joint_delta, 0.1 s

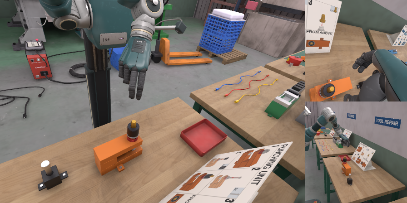R joints 140 20 -132 115 94 -76 121, 498 -85 324, -1 -2 -100, 75 -66 1, 56, tips 15 12 124, 24 82 125, 6 83 125, -10 40 66, -21 39 60. Torso joints 750. Base. Camera 832 -311 593, -60 52 -61, 57 81 14

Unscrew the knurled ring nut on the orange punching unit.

R505501501498505499494501t500499500m500499501r500500500l500500500 T475
